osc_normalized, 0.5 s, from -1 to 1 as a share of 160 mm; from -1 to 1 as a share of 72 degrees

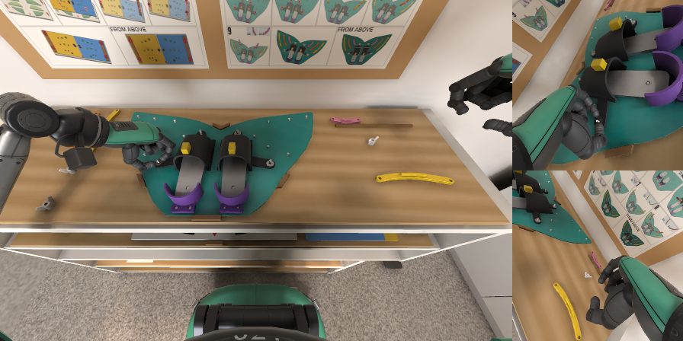R 413 -351 180, 0 1 -100, 85 52 0, 14, tips 17 26 107, 17 68 108, 7 43 74, -10 40 66, -21 39 59. L 449 235 21, 0 1 -100, -71 71 0, 5, tips 17 -32 107, 18 -60 109, 6 -44 64, -10 -42 57, -22 -41 52. Base. Head 0 43. Camera 172 0 386, 57 0 -82, 0 -100 0

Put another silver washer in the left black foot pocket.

[0.000, 0.000, 0.000, 0.000, 0.000, 0.000, 0.70, 0.000, 0.000, 0.000, 0.000, 0.000, 0.000, 0.000, 0.000, 0.000, 0.000, 0.000, 0.000, 0.000, 0.000, 0.000, 0.003, -0.002, -0.015, 0.000, 0.000, 0.000, 1.00, 0.000, 0.000, 0.000, 0.000, 0.000, 0.000, 0.000, 0.000, 0.000, 0.000, 0.000, 0.000, 0.000, 0.000, 0.000, 0.000, 0.000, 0.000, 0.000, 0.000]
